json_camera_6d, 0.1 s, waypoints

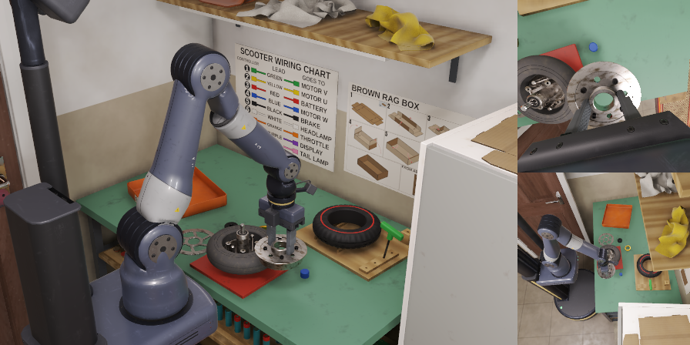R 56 180 1645, 1 89 47, 73 31 -60, 50. Base. Camera 1060, -1 -89 -45
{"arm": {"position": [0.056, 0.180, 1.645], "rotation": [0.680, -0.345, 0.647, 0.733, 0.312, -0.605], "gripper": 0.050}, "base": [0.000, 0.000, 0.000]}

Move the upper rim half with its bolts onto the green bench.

{"arm": {"position": [0.070, 0.233, 1.651], "rotation": [0.676, -0.345, 0.651, 0.737, 0.306, -0.602], "gripper": 0.040}, "base": [0.001, 0.000, 0.000]}
